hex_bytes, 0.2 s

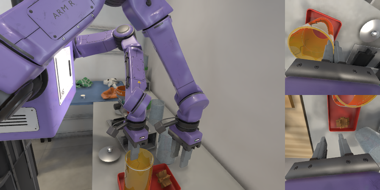R 151 365 394, 1 100 0, -48 0 88, 34. L -1 402 437, 0 100 0, -49 0 87, 6. Base. Camera 538, 3 36 93, 100 -8 0

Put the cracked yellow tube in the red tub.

800800800800800800A2E8007FE813800800800FFF800800800
